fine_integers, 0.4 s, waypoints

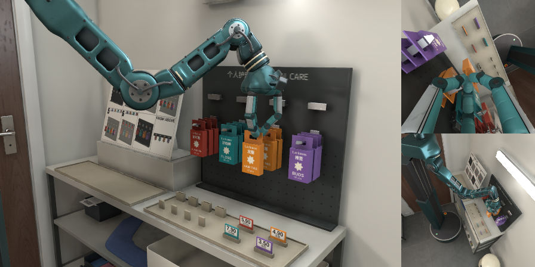R 591 -68 255, -4 -3 -100, -90 43 3, 0, tips 0 -7 151, 9 5 153, -6 4 152. Base. Camera 265 -838 427, 22 95 -21, 97 -23 0
59132,-6837,25469,16552,-26071,33,32,0,-743,15147,935,540,15256,-620,358,15181,0,0,0

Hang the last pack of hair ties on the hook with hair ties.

60931,-5713,25469,16554,-26081,26,0,0,-118,14824,-284,-213,14509,473,-280,14479,38,-4,-1
